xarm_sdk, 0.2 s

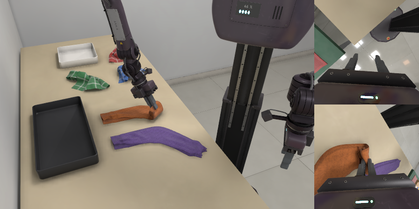R 34 -371 53, 2 51 -86, 4 86 51, 7. L 269 168 182, 0 1 -100, -100 0 0, 52. Base. Camera 942 28 803, -74 -31 -60, -39 92 0
right.set_servo_cartesian([33.8, -371.0, 53.4, 149.6, -0.1, 177.5])
right.set_gripper_position(57)
left.set_servo_cartesian([269.3, 168.3, 182.0, 179.9, 0.3, -90.1])
left.set_gripper_position(405)
base.move(0.0, 0.0, 0.0)

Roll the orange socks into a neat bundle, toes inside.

right.set_servo_cartesian([33.8, -381.3, 49.9, 141.9, -0.3, 179.6])
right.set_gripper_position(56)
left.set_servo_cartesian([269.2, 168.2, 181.9, 179.9, 0.3, -90.1])
base.move(0.1, 0.1, 0.0)
